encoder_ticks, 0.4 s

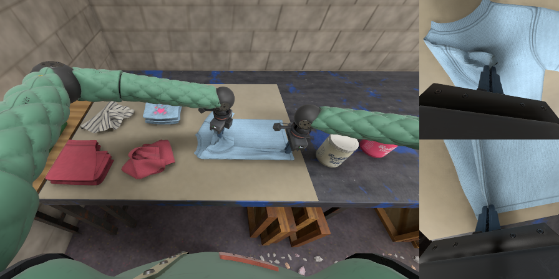R joints 69 67 -95 121 68 -73 150, 597 -346 854, 2 0 -100, 100 -2 2, 3. L joints 79 24 -103 104 74 -76 -38, 675 -52 870, 2 0 -100, 85 -52 2, 3. Torso joints 765. Base. Head 0 52. Camera 139 -4 1517, 61 0 -79, 0 -100 0
2829,2808,966,3426,2817,1218,3750,3,2950,2318,879,3234,2891,1188,1621,3,765,0,0,2048,2047,2634

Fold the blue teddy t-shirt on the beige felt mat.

2825,2802,966,3413,2826,1219,3742,6,2936,2309,873,3203,2895,1200,1567,6,765,0,0,2048,2047,2634
